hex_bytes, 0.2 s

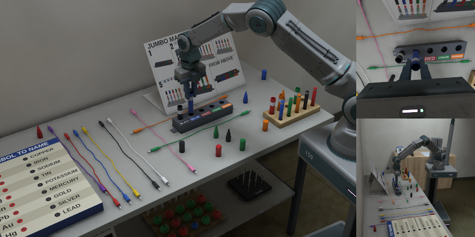R 25 925 1467, 0 100 -1, 85 0 53, 19. Base. Camera 1055, -1 58 82, 100 2 0

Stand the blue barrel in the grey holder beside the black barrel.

7FC80181B800800800FFF800800800
